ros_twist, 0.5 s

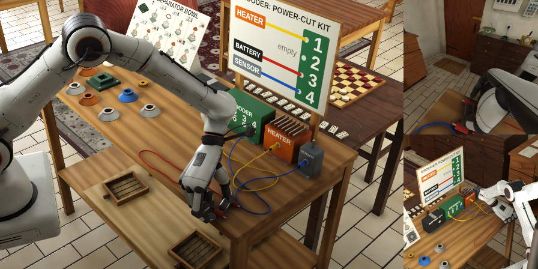R 593 -177 1, 19 -35 -92, -89 -45 -2, 8, tips 26 47 154, 25 90 156, 9 62 105, -14 57 94, -30 56 84. Base. Camera 236 -1036 951, 27 76 -59, 94 -34 0

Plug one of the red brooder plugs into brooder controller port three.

twist: {linear: {x: 0.001, y: 0.001, z: 0.000}, angular: {x: 0.00, y: -0.01, z: 0.02}}
gripper: {position: 0.003}
thumb: {thumb_x: -0.001, thumb_y: 0.010, thumb_z: 0.000}
index: {index_x: 0.003, index_y: -0.013, index_z: 0.000}
middle: {middle_x: 0.000, middle_y: 0.000, middle_z: 0.000}
ring: {ring_x: 0.000, ring_y: 0.000, ring_z: 0.000}
little: {little_x: 0.000, little_y: 0.000, little_z: 0.000}
cmd_vel: {linear: {x: 0.000, y: 0.000}, angular: {z: 0.000}}
